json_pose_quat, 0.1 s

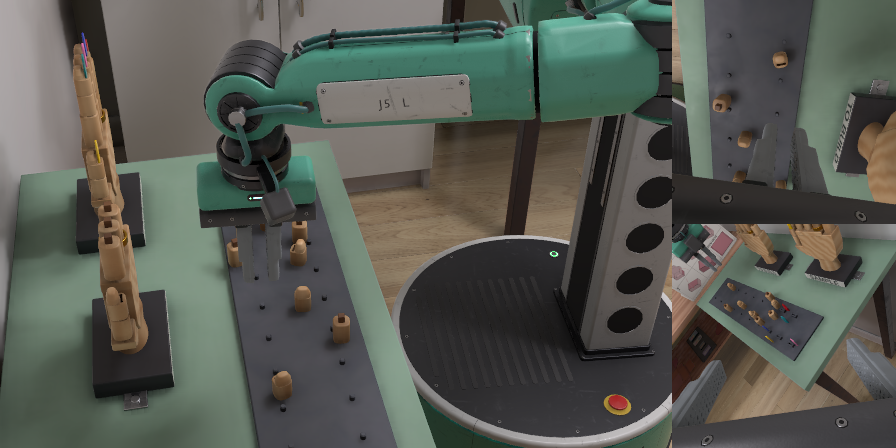R 457 8 261, 31 77 -55, 75 -56 -36, 110. L 523 555 135, 1 0 -100, 100 3 1, 14. Base. Camera 515 1314 787, -7 -78 -62, -100 9 0
{"right": {"position": [0.457, 0.008, 0.261], "rotation": [0.345, -0.821, -0.319, -0.324], "gripper": 0.110}, "left": {"position": [0.523, 0.555, 0.135], "rotation": [0.002, 0.697, 0.717, 0.005], "gripper": 0.014}, "base": [0.000, 0.000, 0.000]}

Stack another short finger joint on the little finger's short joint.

{"left": {"position": [0.479, 0.543, 0.110], "rotation": [-0.002, 0.710, 0.705, 0.001]}}
